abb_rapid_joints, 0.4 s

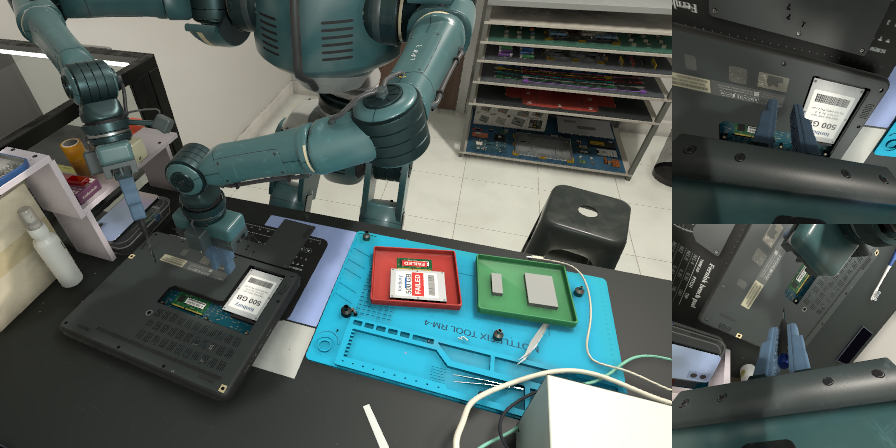R joints 99 60 -109 122 -100 60 -75, 431 -194 171, 26 22 -94, 61 71 34, 10. L joints 82 2 -105 82 -96 74 -100, 412 -64 63, -1 0 -100, 4 100 0, 17. Torso joints 412. Base. Camera 824 327 625, -69 -28 -67, -35 94 -3
T_ROB_R: MoveAbsJ [99.4,60.1,-109.2,122.0,-99.8,59.7,-74.6], vmax, fine, tool0;
T_ROB_R: g_MoveTo 9.9;
T_ROB_L: MoveAbsJ [81.9,1.6,-105.3,82.1,-95.7,73.6,-100.1], vmax, fine, tool0;
T_ROB_L: g_MoveTo 17.3;
Set_torso [411.6];
Set_base [0.0,0.0,0.0];

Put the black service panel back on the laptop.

T_ROB_R: MoveAbsJ [100.5,42.6,-109.7,100.2,-85.3,70.9,-122.1], vmax, fine, tool0;
T_ROB_R: g_MoveTo 0.0;
T_ROB_L: MoveAbsJ [82.7,9.3,-109.2,107.5,-103.2,72.8,-81.2], vmax, fine, tool0;
T_ROB_L: g_MoveTo 15.7;
Set_base [0.0,-0.1,0.0];
